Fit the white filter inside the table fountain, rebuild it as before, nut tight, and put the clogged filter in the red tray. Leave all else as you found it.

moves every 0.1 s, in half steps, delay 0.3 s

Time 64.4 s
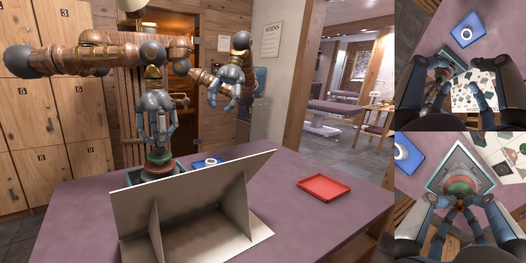C519 R469562406500600500411500455028t500476679i523500679m500523679r476500679e365497411 L529540452470594483582534547072t500546679i546500679m500454679r454500679e577541537

R496496503500410500500i474499483
R496496503500408500500i474499484m500475485e504500499
R496496503500408500500
R496494503500410500500e504500499
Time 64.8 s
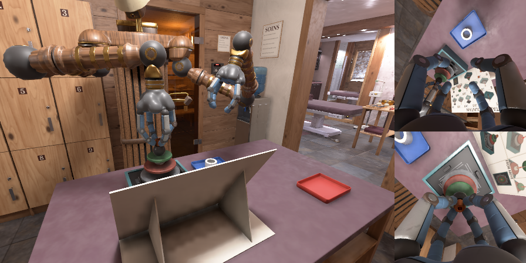C519 R469562406500600500429500430024t500477678i521501678m500521678r478499678e365497411 L530540451470594483582534547072t500546679i546500679m500454679r454500679e577541537

R496494503500410500500
R494494503500408500500e504500499
R494494501500408500500
R494494501500410500500e504498499
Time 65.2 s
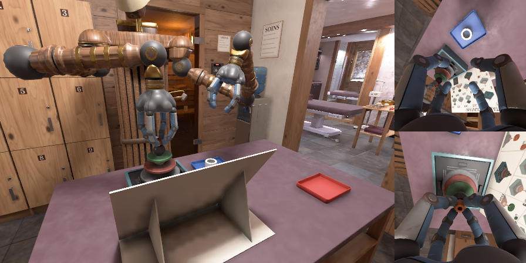C519 R469562406500600501492500400024t500477678i521501678m500521678r478500678e365497411 L530540452470594483582534547072t500546679i546500679m500454679r454500679e577541537

R494494501500410500500
R494494501500410500500e504498499
R494494501500410500500i474497484r525499485
R494494501498408500500
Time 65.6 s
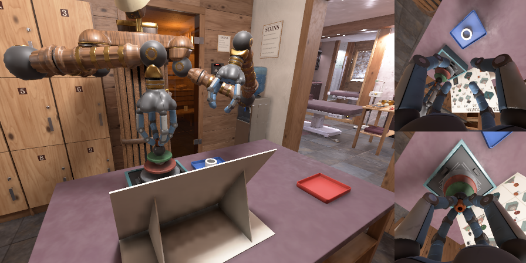C519 R469562406500600501559500419024t500477678i521501678m500521678r478500678e365497411 L530540452470594483582534547072t500546679i546500679m500454679r454500679e577541537

R494494501498408500500e506498499
R494494499500410500500
R494494499500410500500e506496499
R494494499498410500500
